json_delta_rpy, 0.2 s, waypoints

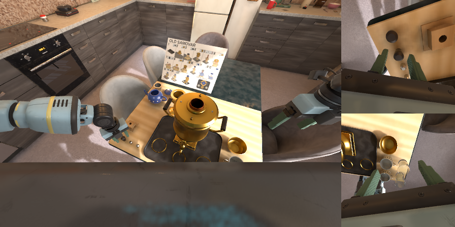R 331 -383 1052, 0 -1 -100, 0 -100 1, 88. L 396 260 805, 0 0 -100, 59 -81 0, 45. Base. Head 0 54. Camera 146 0 1377, 58 0 -81, 0 -100 0

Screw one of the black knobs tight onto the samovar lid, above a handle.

{"right": {"position": {"x": -0.3, "y": 0.0, "z": 0.4}}, "left": {"position": {"x": 0.0, "y": -0.3, "z": -4.3}, "rotation": {"roll": 0.0, "pitch": -0.1, "yaw": 0.0}}, "base": {"forward": -0.2, "left": 0.0, "turn_left": 0.0}}
